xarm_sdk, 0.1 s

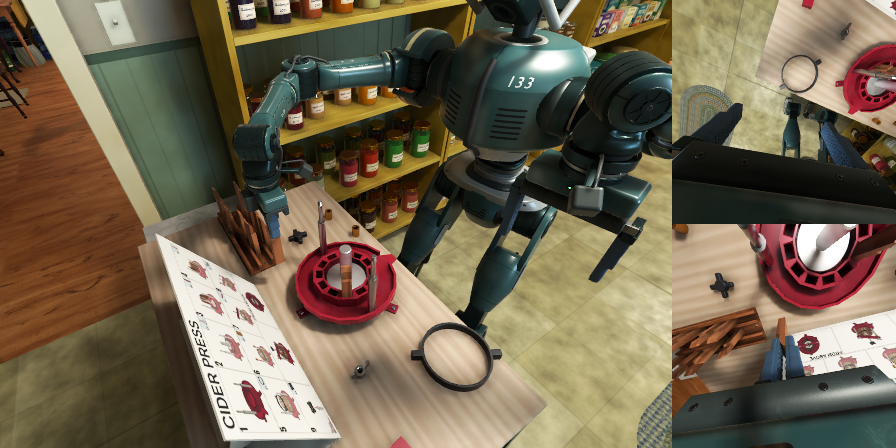R 570 -182 940, 0 0 -100, 21 98 0, 6. L 400 269 1096, 0 0 -100, 0 -100 0, 110. Base. Camera 828 327 1438, -49 -57 -66, -74 67 -4
right.set_servo_cartesian([569.6, -182.1, 940.5, 179.7, 0.1, 168.0])
right.set_gripper_position(48)
left.set_servo_cartesian([400.2, 268.9, 1096.0, 179.9, 0.0, 0.1])
left.set_gripper_position(850)
base.move(0.0, 0.0, 0.0)

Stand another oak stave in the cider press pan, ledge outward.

right.set_servo_cartesian([562.2, -155.0, 943.9, 179.8, 0.1, 191.5])
right.set_gripper_position(2)
left.set_servo_cartesian([399.8, 268.8, 1095.9, 180.0, 0.0, 0.1])
base.move(-0.1, -0.1, 0.0)
